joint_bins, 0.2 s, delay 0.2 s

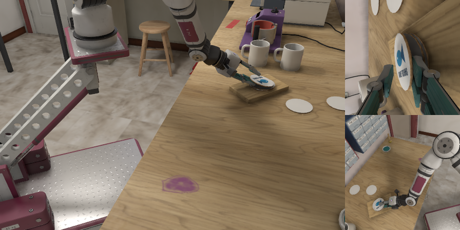R joints 70 68 36 118 -17 -44 -127, 758 -311 61, 84 -20 -51, -50 12 -86, 26. Torso joints 466. Camera 117 -1203 630, 27 77 -58, 94 -34 -2

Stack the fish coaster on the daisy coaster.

112 112 115 123 151 159 128 55 128
